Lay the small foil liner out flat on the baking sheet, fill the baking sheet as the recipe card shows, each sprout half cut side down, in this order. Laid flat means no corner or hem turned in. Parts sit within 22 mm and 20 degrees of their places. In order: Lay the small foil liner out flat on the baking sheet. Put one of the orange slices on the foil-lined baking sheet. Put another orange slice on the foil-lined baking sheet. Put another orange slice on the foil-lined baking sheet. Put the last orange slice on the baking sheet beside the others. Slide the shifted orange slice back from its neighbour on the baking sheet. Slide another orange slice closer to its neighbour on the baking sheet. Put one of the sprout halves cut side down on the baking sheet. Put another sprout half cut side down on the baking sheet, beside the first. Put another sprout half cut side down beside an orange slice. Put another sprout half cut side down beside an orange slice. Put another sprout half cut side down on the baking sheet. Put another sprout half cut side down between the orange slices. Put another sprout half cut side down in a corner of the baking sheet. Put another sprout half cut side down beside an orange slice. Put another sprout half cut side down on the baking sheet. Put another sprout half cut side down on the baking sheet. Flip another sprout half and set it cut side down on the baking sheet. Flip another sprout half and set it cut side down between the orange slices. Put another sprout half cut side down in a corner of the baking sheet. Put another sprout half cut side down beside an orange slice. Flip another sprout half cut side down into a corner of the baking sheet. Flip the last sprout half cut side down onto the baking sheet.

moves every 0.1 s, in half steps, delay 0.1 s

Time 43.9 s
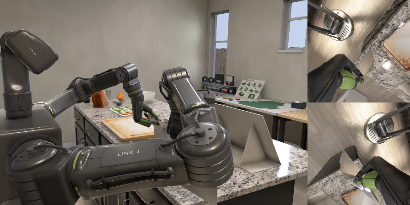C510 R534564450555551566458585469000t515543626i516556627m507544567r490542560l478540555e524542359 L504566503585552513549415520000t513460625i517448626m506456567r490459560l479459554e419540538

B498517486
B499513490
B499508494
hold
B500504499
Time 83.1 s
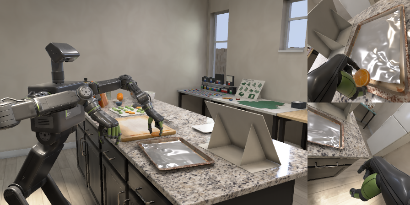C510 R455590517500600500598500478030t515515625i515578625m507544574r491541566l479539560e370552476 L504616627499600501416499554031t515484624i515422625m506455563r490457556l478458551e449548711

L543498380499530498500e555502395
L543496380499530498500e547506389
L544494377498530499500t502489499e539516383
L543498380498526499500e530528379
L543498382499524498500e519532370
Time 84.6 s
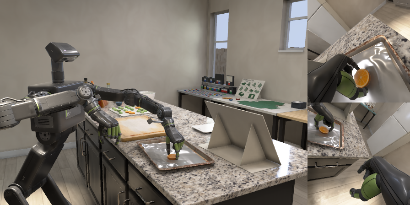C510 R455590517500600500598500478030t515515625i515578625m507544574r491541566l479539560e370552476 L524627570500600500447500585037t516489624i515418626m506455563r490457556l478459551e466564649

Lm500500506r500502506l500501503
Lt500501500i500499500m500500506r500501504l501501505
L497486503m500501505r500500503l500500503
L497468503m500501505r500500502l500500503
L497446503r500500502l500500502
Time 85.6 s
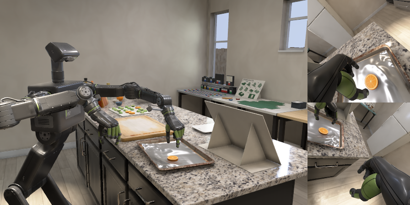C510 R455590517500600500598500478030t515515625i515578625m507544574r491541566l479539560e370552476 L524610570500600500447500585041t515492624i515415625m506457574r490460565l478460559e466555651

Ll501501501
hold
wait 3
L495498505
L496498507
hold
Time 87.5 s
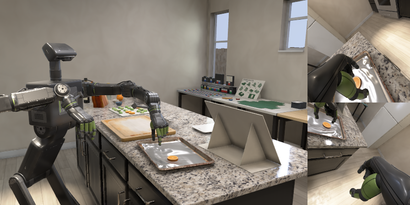C510 R425588530501600499592499461030t515515625i515578625m507544574r491541566l479539560e336552502 L503608570500600499462501593041t515492624i515415625m506457574r490460566l479461560e461555659

hold
hold
hold
hold
hold
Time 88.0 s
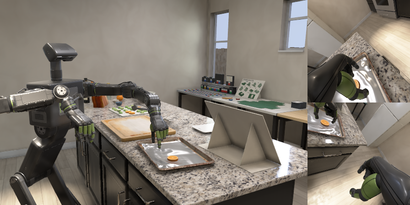C510 R425590528500600500592500460030t515515625i515578625m507544574r491541566l479539560e334552503 L503610568500600500463500593041t515492624i515415625m506457574r490460566l479461560e461554659

hold
hold
hold
L498498507t499501500i500499500
L494496529500498500500t499502500i500498500
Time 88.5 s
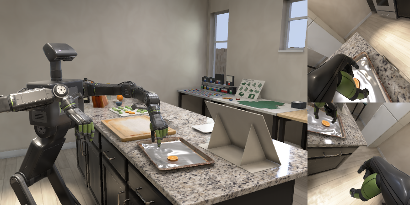C510 R425590528500600500592500460030t515515625i515578625m507544574r491541566l479539560e334552503 L503610568500600500463500593041t515492624i515415625m506457574r490460566l479461560e461555659

L489496557500494500500
L484498590499490498500t500501500
L478500614500486500500
L475502626500484500500e502470624
L475502630500482500500
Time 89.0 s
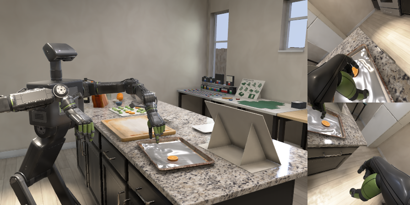C510 R425590529500600500592500460030t515515625i515578625m507544574r491541566l479539560e334552503 L500610586500600500457500590044t515494624i515413625m506457574r490460566l479461560e464551680

L473502630501480502500
L473502630501480502500
L475502630501480502500
L475502632502478501500e453502613
L476504634502476501500e442504612
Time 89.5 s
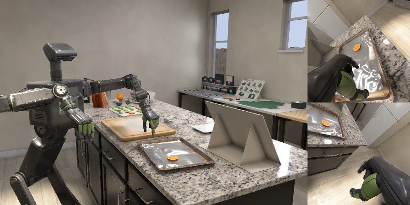C510 R425590529500600500592500460030t515515625i515578625m507544574r491541566l479539560e334552503 L492611620500600499441501581044t515494624i515413625m506457574r490460566l479461560e458547713

L475502632502476499500
L475502630502476499500
L475504632502476501500
L475504630501476502500
L477502629501474502500
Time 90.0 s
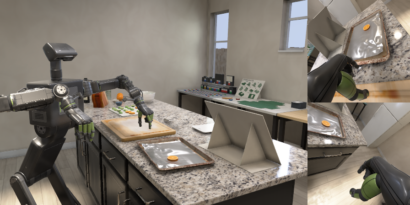C510 R425590529500600500592500460030t515515625i515578625m507544574r491541566l479539560e334552503 L485612655500600499425501566044t515494624i515413625m506457574r490460566l479461560e438552742

L475502630502474501500
L475502630502474501500
R498498501 L474504628500474500500e377546543
L474502628500474500500
L473502626501474502500
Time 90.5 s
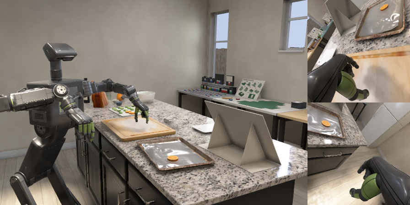C510 R425590529500600500592500460030t515515625i515578625m507544574r491541566l479539560e335552503 L478612690500600499411501545044t515494624i515413625m506457574r490460566l479461560e406563760

L472502629502474501500e396528507
L474502628502474501500e402526501
L474502628500474500500e413520494
L473504626500476500500e424514490
L475502626500476500500e437514489
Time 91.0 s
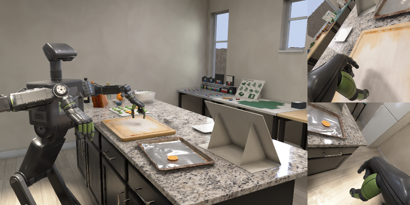C510 R425589529500600500592500460030t515515625i515578625m507544574r491541566l479539560e335552503 L471613725500600499403500522044t515494624i515413625m506457574r490460566l479461560e378571761

L475500626501476502500e449510490
L475502626502476501500e460506491
L475502626502476499500e469502492
L475502626500478500500e482504495
L475502626500478500500e493502498
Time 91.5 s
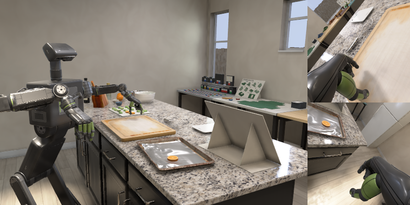C510 R425589529500600500592500460030t515515625i515578625m507544574r491541566l479539560e335552503 L463614763500600499400500498044t515494624i515413625m506457574r490460566l479461560e364573758

L476502627502478499500e498502499
L475502626502480499500e511500503
L475502626500482500500e523500506
L477502623500484500500e534498509
L477502623502484499500e543494511
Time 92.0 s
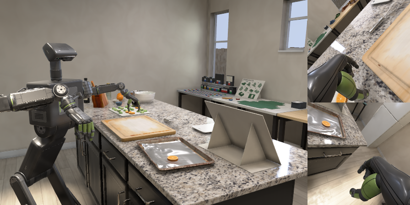C510 R425589529500600500592500460030t515515625i515578625m507544574r491541566l479539560e335552503 L457615795500600499402500481044t515494624i515413625m506457574r490460566l479461560e366574758

L479500610502488499500e551492510
L484504590502492501500e555492509
L489510563
L494512539502498499500
L499506517
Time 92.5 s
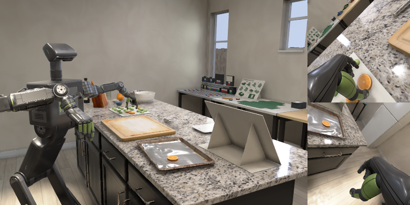C510 R425589529500600500592500460030t515515625i515578625m507544574r491541566l479539560e335552503 L451617822500600499404500471044t515494624i515413625m506457574r490460566l479461560e379572761

hold
hold
hold
hold
hold
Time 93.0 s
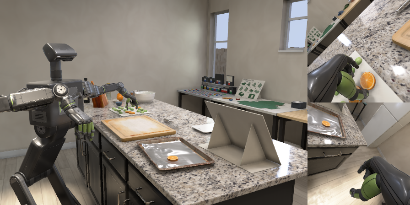C510 R425589529500600500592500460030t515515625i515578625m507544574r491541566l479539560e335552503 L451618825500600499404500471044t515494624i515413625m506457574r490460566l479461560e381572761

L501498496
L502498493
hold
hold
L498518499
L497536497502500501500
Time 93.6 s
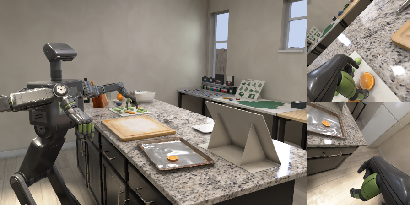C510 R425589529500600500592500460030t515515625i515578625m507544574r491541566l479539560e335552503 L451619824500600499404500471044t515494624i515413625m506457574r490460566l479461560e381572761

L498538499
L498530499
L498516499
hold
hold
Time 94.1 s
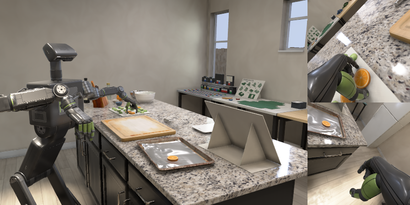C510 R425589529500600500592500460030t515515625i515578625m507544574r491541566l479539560e335552503 L450627824500600500404500471044t515494624i515413625m506457574r490460566l479461560e381576760

Lt500494500i500507500
Lt500488500i500513500
hold
Lt500489500i500511500
Lt501500500i501502500
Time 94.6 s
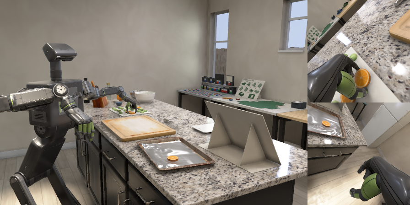C510 R425589529500600500592500460030t515515625i515578625m507544574r491541566l479539560e335552503 L450627824500600500404500471033t514487625i514421626m506457574r490460566l479461560e381576760

Lt501495499i501506499m500500498r500500499l500500498
Lt501491499i502510499m500500497r500500497l500500497
Lt500489499i501511499m500500497
Lt500487499i501512499m500500497r500500497l501500497
Li501513498m500500497r500500497
Lt501487499m500500497l501499498
Lm500500497r500500497l500500498
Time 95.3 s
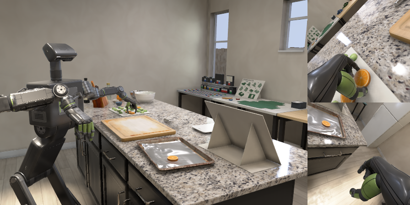C510 R425589529500600500592500460030t515515625i515578625m507544574r491541566l479539560e335552503 L450627824500600501404500471032t515487624i515423625m506457569r491460561l479461556e381576760

hold
L499496498m500500497r499500497l500500498
L499474496
L502450487499502498500m500500497r500499498l500499498
L511440451500508500500
L520446411500514500500
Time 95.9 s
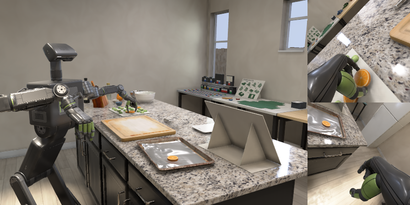C510 R425589530500600500592500460030t515515625i515578625m507544574r491541566l479539560e335552503 L450622823500600500404500472031t515486624i515424625m506456565r490460558l479460553e380574760

L529466384500520500500m500499499r499499499l500499499
L535486374500522500500
L536496371500524500500
L538498369498526501500m500499499r500499499l500499500
L536498369498528501500
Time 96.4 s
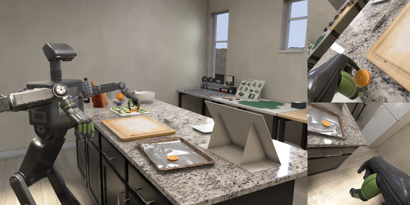C510 R425589529500600500592500460030t515515625i515578625m507544574r491541566l479539560e335552503 L458615794500600501401500489031t515486624i515424625m506456563r490458557l478459551e368573759

L536496371500528500500e506504500
L536496369500530500500e520504503
L536496369498532501500e524498506
L538496369498532501500e538494508
L536496369498532501500e550490509
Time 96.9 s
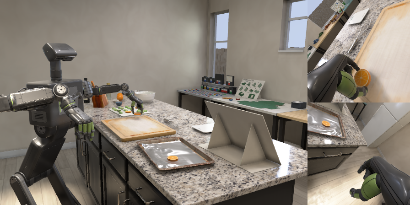C510 R425589529500600500592500460030t515515625i515578625m507544574r491541566l479539560e335552503 L468615759500600501401500516032t515486624i515424625m506455562r490458556l478458551e370573759

L534496372500532500500e554492507
L536496369499534498500
L536494371499534498500
L536496369498534501500
L534496372498534501500
